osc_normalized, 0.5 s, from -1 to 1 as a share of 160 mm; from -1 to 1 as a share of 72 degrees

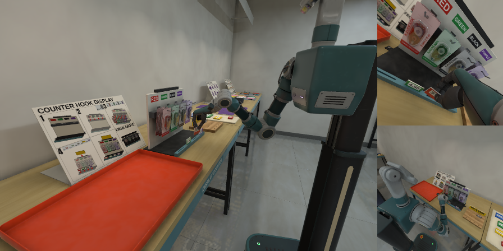R 514 -181 104, 16 -14 -98, 91 -36 20, 0, tips 15 40 124, 23 53 125, 6 52 125, -10 42 56, -22 42 51. Base. Camera 394 792 400, 17 -94 -28, -98 -18 2

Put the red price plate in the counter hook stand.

[0.263, 0.674, -0.071, -0.059, -0.078, 0.101, 1.00, 0.000, 0.000, 0.000, 0.000, 0.000, 0.000, 0.000, 0.000, 0.000, 0.000, 0.000, 0.000, 0.000, 0.000, 0.000, 0.000, 0.000, 0.000]
